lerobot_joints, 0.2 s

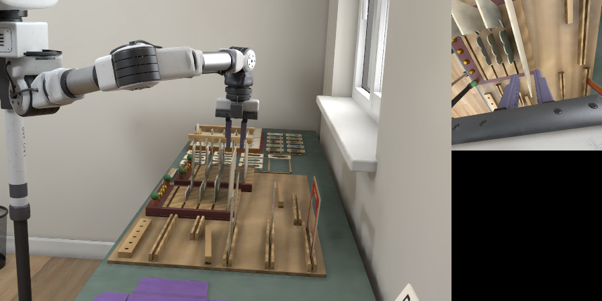R joints 38 105 -88 99 -74 90 -29, 737 114 199, -2 0 -100, 100 -1 -2, 25. Torso joints 605. Base. Camera 817 -1447 526, -6 97 -22, 100 7 3
{"j1.pos": 37.6, "j2.pos": 104.7, "j3.pos": -88.5, "j4.pos": 98.5, "j5.pos": -74.3, "j6.pos": 89.9, "j7.pos": -28.7, "grip.pos": 23, "t1.pos": 605.1, "forward.pos": 0.0, "left.pos": 0.0, "turn_left.pos": 0.0}

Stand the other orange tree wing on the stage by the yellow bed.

{"j1.pos": 44.9, "j2.pos": 104.2, "j3.pos": -88.0, "j4.pos": 100.1, "j5.pos": -74.8, "j6.pos": 90.3, "j7.pos": -34.4, "grip.pos": 23, "t1.pos": 605.1, "forward.pos": -0.1, "left.pos": 0.0, "turn_left.pos": 0.0}
